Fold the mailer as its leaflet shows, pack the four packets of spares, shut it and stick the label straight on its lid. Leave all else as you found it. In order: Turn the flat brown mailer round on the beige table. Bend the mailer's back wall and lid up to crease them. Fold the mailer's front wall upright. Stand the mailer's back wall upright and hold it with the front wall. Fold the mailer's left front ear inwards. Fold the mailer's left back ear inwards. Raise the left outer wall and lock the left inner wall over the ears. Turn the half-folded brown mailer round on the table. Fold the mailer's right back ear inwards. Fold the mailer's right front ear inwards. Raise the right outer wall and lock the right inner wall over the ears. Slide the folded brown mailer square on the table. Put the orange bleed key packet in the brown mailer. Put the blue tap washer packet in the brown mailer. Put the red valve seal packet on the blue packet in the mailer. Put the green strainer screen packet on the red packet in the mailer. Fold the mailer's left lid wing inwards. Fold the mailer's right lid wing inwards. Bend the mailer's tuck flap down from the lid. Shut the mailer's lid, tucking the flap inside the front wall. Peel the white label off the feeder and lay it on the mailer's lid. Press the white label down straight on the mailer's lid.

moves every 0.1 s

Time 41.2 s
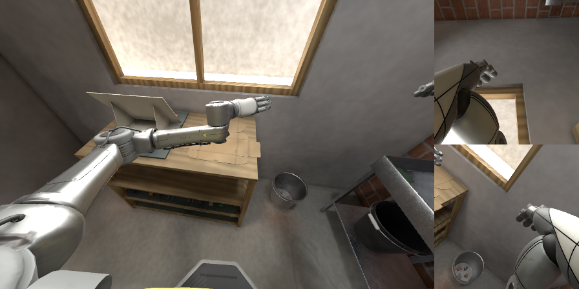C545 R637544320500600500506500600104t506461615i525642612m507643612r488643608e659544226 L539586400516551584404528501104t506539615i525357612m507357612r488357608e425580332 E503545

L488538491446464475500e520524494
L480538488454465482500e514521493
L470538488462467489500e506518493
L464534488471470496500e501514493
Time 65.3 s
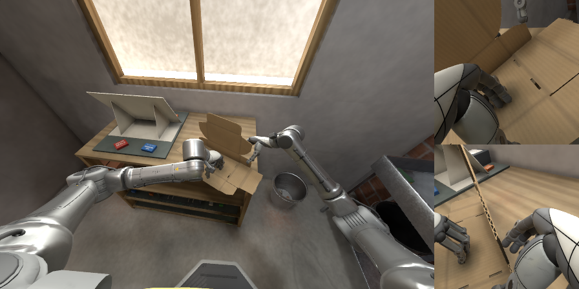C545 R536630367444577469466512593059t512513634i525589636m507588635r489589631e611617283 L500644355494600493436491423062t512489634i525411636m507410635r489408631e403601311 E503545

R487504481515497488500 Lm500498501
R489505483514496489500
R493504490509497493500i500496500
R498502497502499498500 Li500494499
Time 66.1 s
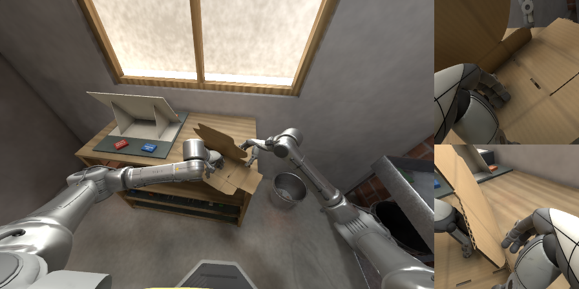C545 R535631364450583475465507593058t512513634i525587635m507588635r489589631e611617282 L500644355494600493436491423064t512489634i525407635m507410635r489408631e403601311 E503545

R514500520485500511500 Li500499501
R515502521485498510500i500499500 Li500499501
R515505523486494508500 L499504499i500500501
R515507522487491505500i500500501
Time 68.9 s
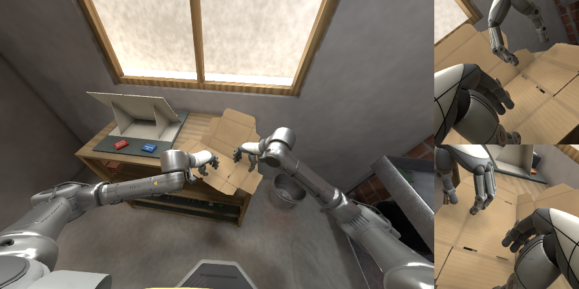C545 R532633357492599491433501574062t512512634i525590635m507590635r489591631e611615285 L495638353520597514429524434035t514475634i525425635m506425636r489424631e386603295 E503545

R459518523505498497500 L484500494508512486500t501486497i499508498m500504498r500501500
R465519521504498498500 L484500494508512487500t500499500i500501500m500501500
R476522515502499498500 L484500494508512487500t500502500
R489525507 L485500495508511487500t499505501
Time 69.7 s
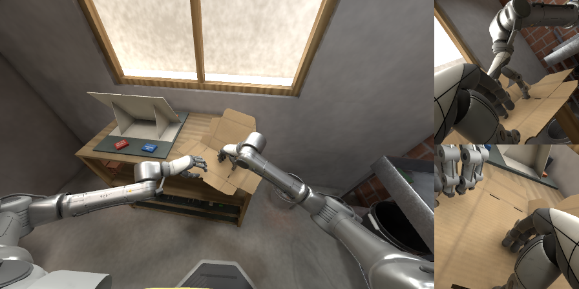C545 R517645367497600497431500572062t512512634i525590635m506589634r489591631e597618292 L484638350559578522429563468030t515472634i525426635m506426635r489425631e369592283 E503545

R502507499m500502502 L487507497507510488500
Rm500503502 L490511497505508491500
Rm500504502 L496517498503506495500
L501524500501503498500
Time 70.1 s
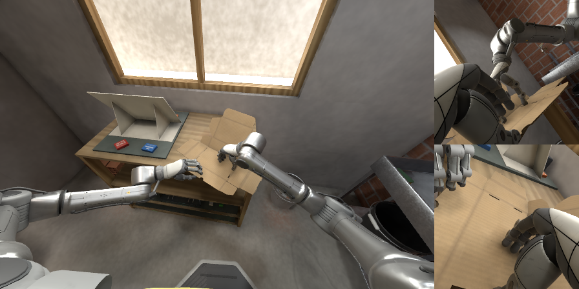C545 R517645367497600498431500572062t512511634i525590635m506588635r489591631e597618292 L480642349571567520435574482030t515472634i525426635m506426635r489425631e369589285 E503545

Rm500505502 L507522504
L514513509
Rm500506502 L516500511500499501500
L513489508500498501500
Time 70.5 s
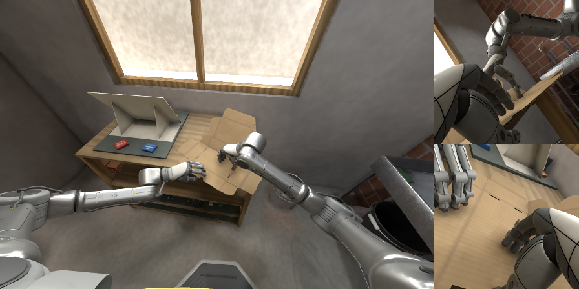C545 R517645367497600498431499572062t512511634i525590635m506588635r489591631e597618292 L484648352572567520435574482030t515472634i525426635m506426635r489425631e374594289 E503545

Rm500507502 L510480505499495503500
L508473505498491506500
Rm501508502 L510470508497489509500
Rt500501500 L513471513496488510500t501494500
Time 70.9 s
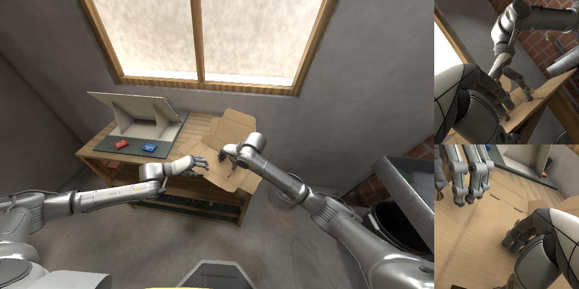C545 R517645367497600498431500572062t512511634i525590635m506589635r489591631e597618292 L487639355564573525432568473036t514478634i525426635m506426635r489425631e373595286 E503545

Rm501509502 L516476518496489509500t501492500
L518482522496490508500t502490499
L519489525495491505500t502486499
Rt500499500 L520496527492492502500t503484498
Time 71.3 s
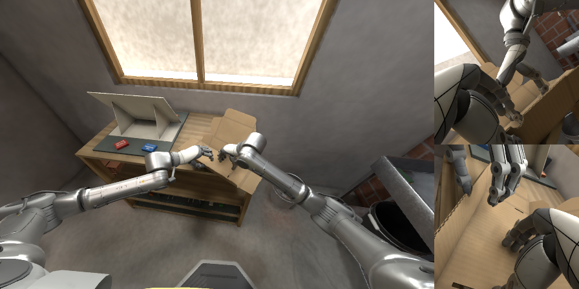C545 R517645367497600498431499573062t512512634i525590635m506591635r489591631e597618292 L493633363552581527430558459039t513481635i525426635m506426635r489425631e379601289 E503545

L515500522488493501500t503483498
Rm502507502 L509501513485494502500t503483497
Rt500498501m502507503 L502500504484495504500t503484497
L498499499483496505500
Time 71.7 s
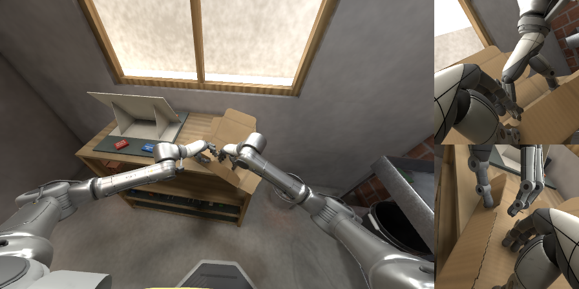C545 R517645367497600498431499573062t512513634i525590635m506591635r489591631e597618292 L496634368547587515432546442027t515469634i525426635m506426635r489425631e383598297 E503545

L496499498482496505500
Rt500497500m502507502 L496500498482496505500t501495499
L495500498482496504500t500498499
Rt499496500 L493501498482496504500t500501500
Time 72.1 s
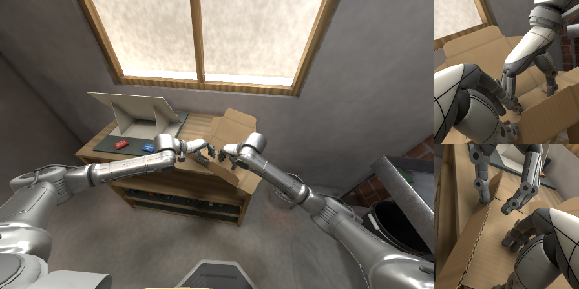C545 R517645367496600498432499573062t512513634i525590635m506591636r489591631e597618292 L494634366541591494434525430022t516464633i525426635m506426635r489425631e382588304 E503545

Rt499496500 L491502499482496502500t500502500
Rt499496499 L491504500482496501500t499503501
Rm502507501 L489505501482495500500t499503501
L488505501482495500500t499503500
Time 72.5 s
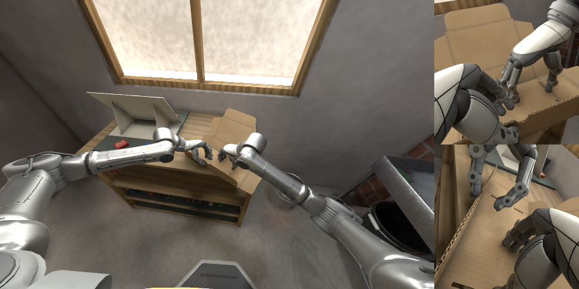C545 R517645367496600499431498573063t512511634i525590635m506591635r489591631e597618292 L490636365540588474438505422027t515469634i525426635m506426635r489425631e382580308 E503545

Rt499496500 L488505501481495500500t500502500
L488504501481495500500t500502500
L491503500486496499500
L496501500493498500500
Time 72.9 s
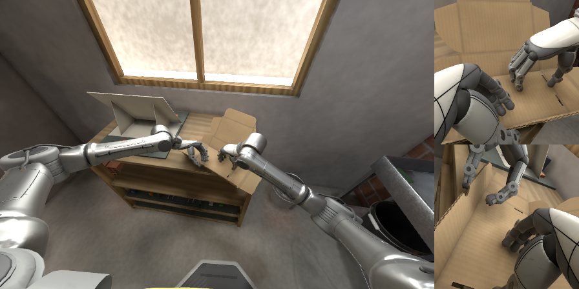C545 R517645367496600498432499573063t512511634i525590635m507591635r489591631e597618291 L485637365544579456443486419030t515472634i525426635m506426635r489425631e382576310 E503545

hold
hold
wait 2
Rt499496501 L501499499
hold
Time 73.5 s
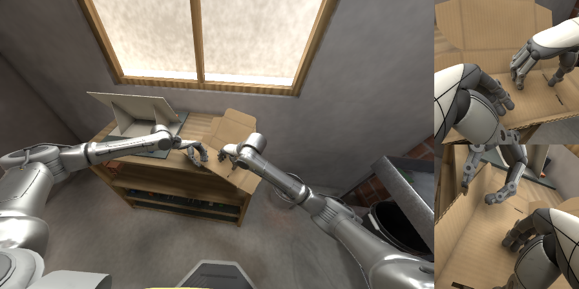C545 R517645367496600498432499573063t512511634i525590635m506591635r489591631e597618292 L485637365543578455444484419030t515473634i525426635m506426635r489425631e382576311 E503545

Rm502506502
hold
hold
Rt500502499i500497500m500500501
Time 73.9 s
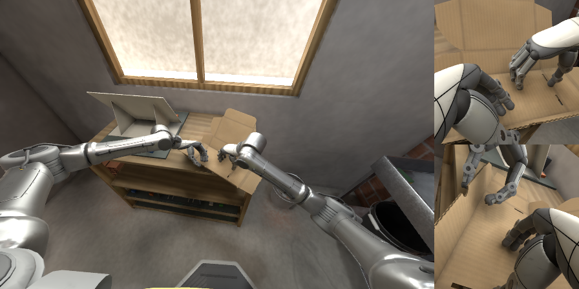C545 R517645367497600498431499573065t512511635i525590635m508593636r489591631e597618292 L485637365543578455444484419030t515473634i525426635m506426635r489425631e383576311 E503545

Rt500510499i500493500m499495500 L501499500i500504500m500504500r500503500
Rt501519498i499489499m499492499 L501499501499501500500i500505500m500505500r500504500
Rt501519498i499493499m499491499 L502500502498501501500i500505500m500505500r500504500
Rt501514499i500499500m499493500 L502500503498501502500i500505500m500505500r500504500
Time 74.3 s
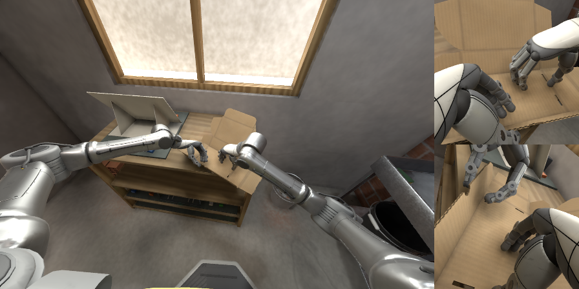C545 R517645367497600498431500572055t512513634i524580635m507590634r489591631e597618292 L485637365543577453443483420026t515473634i525431635m506431636r489429631e383576312 E503545

Rt500509499i500504500m500498500 L501500503498501502500i500505500m500505500r500504500
Rt500508500i501501501m500495501r500490500 L501499503498501501500t500499500i500505500m500506500r500504500
Rt500506500m500496501 L500499504498501501500t500499500i500506500m500506500r500504500
Rt500503500i500505500m500501501r500503500 L500499504498501502500i500506500m500506500r500504500
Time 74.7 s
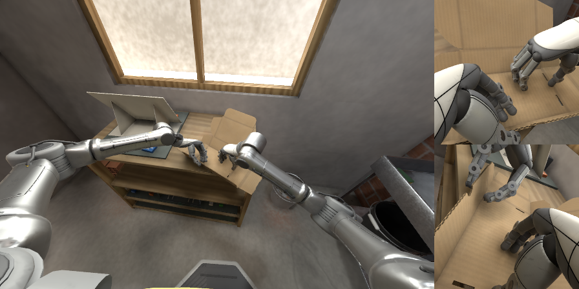C545 R517645367497600497431500572056t512512634i525582635m507588635r489583631e597618292 L485637366541577450442479421020t514474634i525437636m506438636r489434631e385575314 E503545

Rt500502500r500508500 Li500506500m500506500r500505500
Ri500506500 Li500506500m500505500r500505500
Rt500501500i500503500m500502501 L501500500t501488498i499504498m500502498r500507500
Lt502476494i498509495m500503497r500507500
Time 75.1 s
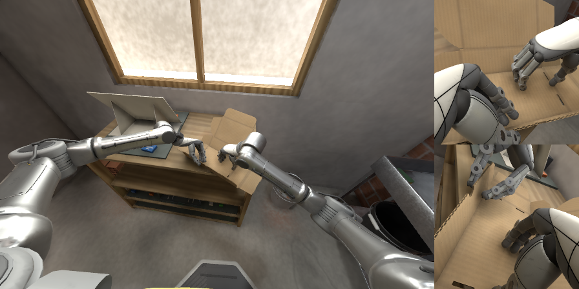C545 R517645367497600497431500572060t512512634i525588635m507588634r489591631e597618292 L485637367539577450442478421011t515472634i525445635m506444635r489441631e386575315 E503545

Lt504466488i497513492m499506496
Rt500501500 Lt503469487i497512493m499506496r500506498
Lt503471487i497513494m499510496r500508496
Rm500503501 Lt503472488i499514494
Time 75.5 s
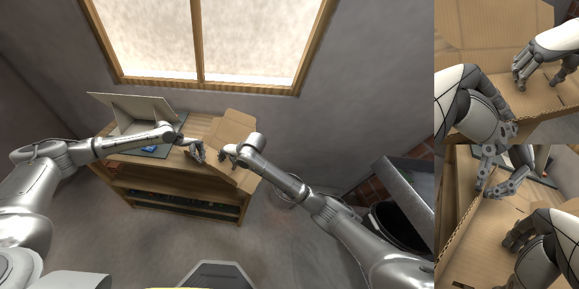C545 R517645367497600497431500572060t512512634i525589635m507588634r489591631e597618292 L486637367539577450442478422000t517462632i520449632m505445634r489443632e386575315 E503545

R501501498t499496501i500505500m500507501r500504500 Lt502471487
R502492498t497480499i501521496m500524497r500518497 L500499498t502471487i497512494r500506497
R504482495499502502500t495462491i500533491m500536492r500532492 L500498498499498501500t503470487m501509495
R509475490498504505500t496466488i500533488m500532489r500532488 L501497496499495501500t502470487
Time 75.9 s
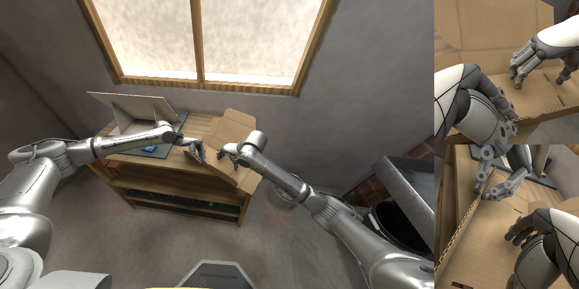C545 R517642366496600497431500573103t509491632i525610631m507611631r489610628e598617292 L486637366540577450443478421000t516463633i523450633m506446634r489444631e386574314 E503545

R515474482497508508500t497477487i500523489r500520491 L502497494500491501500t502470487r500505498
R522475476496511511500i500512493m500512493r500511493 L503498493500488500500t502470486
R525476473495512513500r500507496 L504499492500486500500t502470486
R526477473494512514500 L505500491500484500500t502471486r500506497
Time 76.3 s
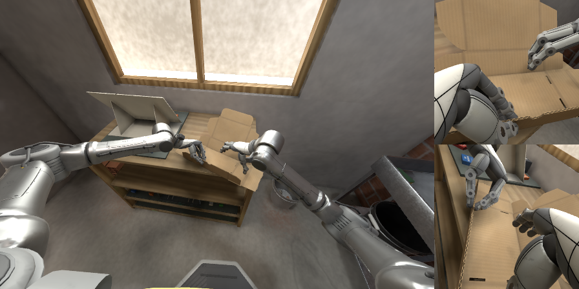C545 R524631357481598493443494582104t508482627i525634620m507633621r489633617e605620283 L487636365547577456455478413000t517462633i523450633m508446634r489443632e383575311 E503545

R524481480493511513500t498486493 L505500492500483500500t502471487e495514489
R522487489493510512500 L506500493500483500500t502471487
R520493500492508511500 L507500494499482500500t502471487
R520497508490507511500t498487493 L509501494499481500500t502471487m498509495
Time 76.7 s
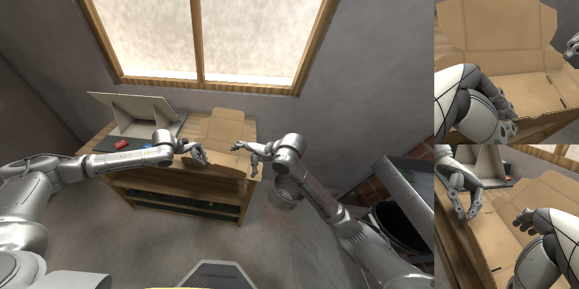C545 R532625352465593489455493589104t508481627i525634620m507634620r489635617e611622274 L489636363555577467474478406000t517462633i523450633m508446634r488444631e381583306 E503545

R519500514489507511500t499488493 L510501494500480500500t502471487
R518502516490506510500 L510501494500480500500t502471487
R517503517490506510500 L510501494500480500500t502471487
R517503518490506510500 L510500494500480500500t502471487
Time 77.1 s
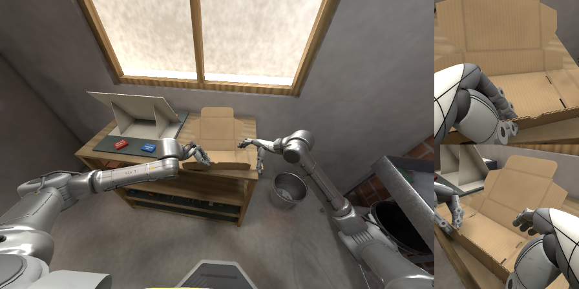C545 R539625358448583479465502594104t506468620i525634620m507634620r489635617e612621274 L493636362562577485505478403000t517462633i523450633m507446634r488444631e385596300 E503545

R517503520490506510500 L510500494500479500500t502471487
R516503522491505509500 L511501494500480500500t502471487
R512504525491505509500e491496516 L510502495499482500500t502471487e523523498
R507504529491504509500 L507502496499487500500t502471487e518515500
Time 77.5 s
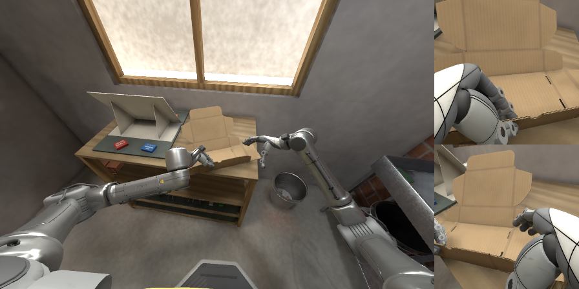C545 R545627367435571472471511595104t506468620i525634620m507634620r489635617e611619278 L497636361564576503531478408000t517462633i523450633m507446634r488444631e393608298 E503545

R501504538491502508500 L504504497500492501500t502471487e512509500
R496505548492500507500 L502505498t501471487e507506500
R492505555492499507500 L500505499t501471487
R491506558492499508500 L499506499499500500500t501471487r500505498
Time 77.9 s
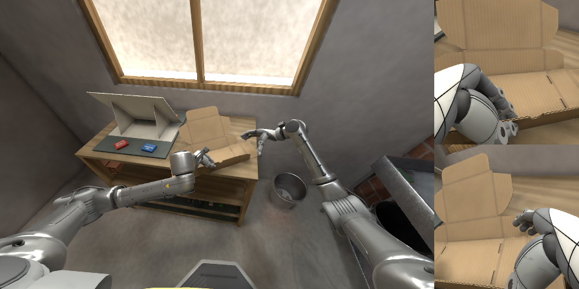C545 R544629386427558463469520593104t506468620i525634620m507634620r489635617e603612295 L498637360564577509538479410000t517462633i523450633m507447634r488444631e396611297 E503545

R492504546494500506500 L500507499t501471487
R496501522 Lt501471487
Lt503470486i498513493m499507496
R501499499 Lt503470486
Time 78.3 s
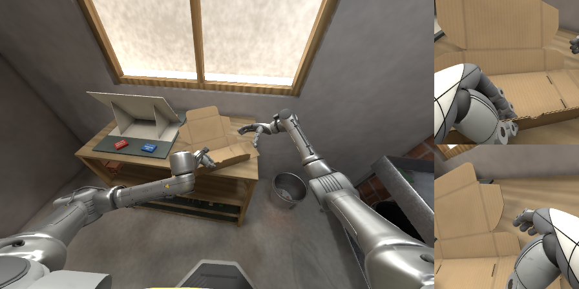C545 R542629398424551460467523592104t506468620i525634620m507634620r489635617e596604307 L498637360564576509538478410000t517462633i523450633m507447634r488444631e397611297 E503545

L500507499t503470486i498513493
Lt503470487
Lt503470486
Lt503470486
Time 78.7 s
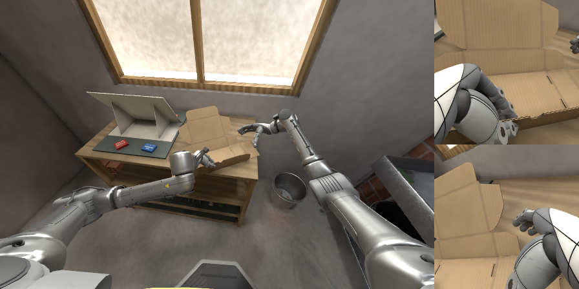C545 R542629398424552460468523592104t506468620i525634620m507634620r489635617e595604307 L498637361564576508538478410000t517462633i523450633m507447634r488444631e396611297 E503545

R497501500498501502500 Lt503470486
R490505502496501505500 Lt503470486
R485507503495501508500 Lt503470486
R483508504495502509500 Lt503470486
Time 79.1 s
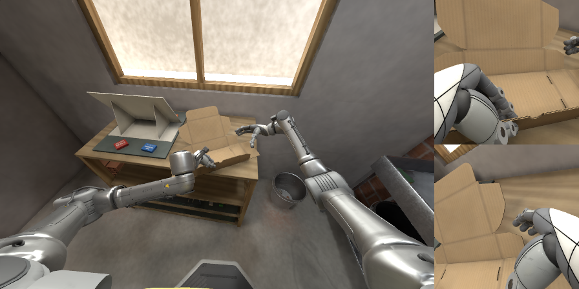C545 R538631399421545459467525591104t506468620i525634620m507634620r489635617e592604308 L498637361564576508538478410000t517462633i523450633m507447634r488444631e396611297 E503545

R484509503494502509500 Lt503470486
R483508502494502509500 Lt503470486
R481506500495502507500 Lt503470486
R478504496497501504500 Lt503470486
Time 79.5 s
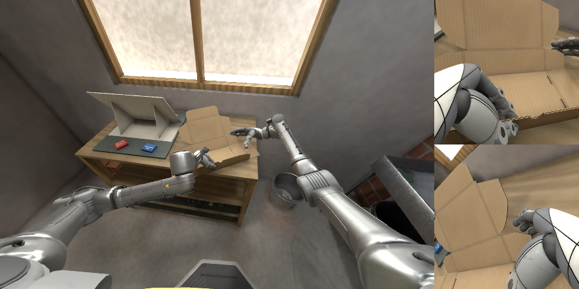C545 R530634400414531458466528590104t506468620i525634620m507634620r489635617e586604310 L498637361564576508538478410000t517462632i523450633m507447634r488444631e396611297 E503545

R475502493498501501500 Lt503470486
R472500490499501500500 Lt503470486
R476499486500502499500 Lt503470487
R484499481502503497500 Lt503470487
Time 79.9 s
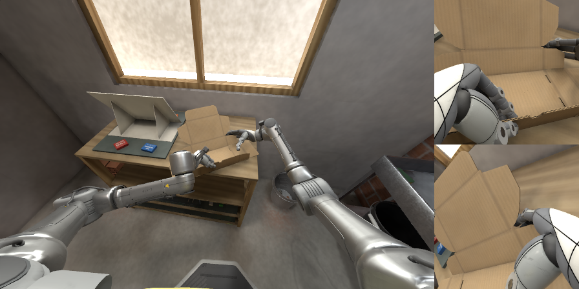C545 R520634395414531460469529590104t506468620i525634620m507634620r489636616e583610306 L498637361564576508538478410000t517462633i523450633m507447634r488445631e396611297 E503545

R490499476504504495500 Lt503470486
R496499473505504494500 Lt503470486
R497502474507504495500r500498501 Lt503470486
R497508480510504498500i500497502 Lt503470486
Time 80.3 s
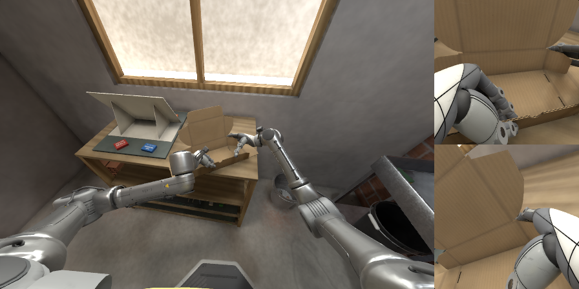C545 R519635387414542470478523595104t506468620i525637618m507635620r489635616e588621294 L498637361564576509538478410000t517462632i523450633m507447634r488445631e396611297 E503545

R497509488510503500500i500496502 Lt503470486
Lt503470486
R497507496i500496503 Lt503470487i497512494
Rt500503502i500497502 Lt503469486
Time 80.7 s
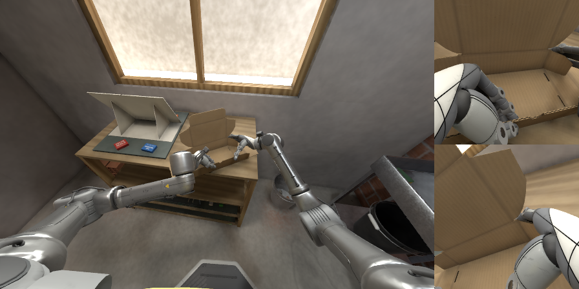C545 R519636386414543474480518596104t506465618i525636619m507635620r488635616e588624289 L498638361564576508538478410000t516463633i524452632m507447633r488445631e396611298 E503545

Rt499507504i500495503m499497501 Lt504469486i497510494
Rt499511507i500492504m499496502r500498501 Lt504469486
Rt499511507 Lt502483495i497505498m499503499r500502499
Rt499511507i500493504m500495502 Lt500501500i499500500m500501500r500500501
